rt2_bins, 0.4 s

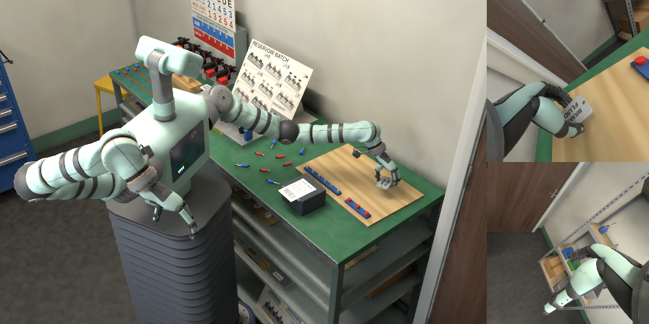R 356 -433 504, 0 0 -100, 100 0 0, 81, tips 13 -10 103, 18 89 104, 3 90 105. L 612 448 61, 0 0 -100, -99 15 0, 40, tips 13 -13 104, 20 -66 105, 6 -66 105. Base. Camera 901 -1059 1284, -40 69 -60, 88 48 -4

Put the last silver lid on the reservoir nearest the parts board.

0 128 128 128 128 128 128 0 128 128 128 128 128 128 128 128 128 124 130 135 128 128 132 175 128 129 128 128 128 128 127 127 128 128 128 128
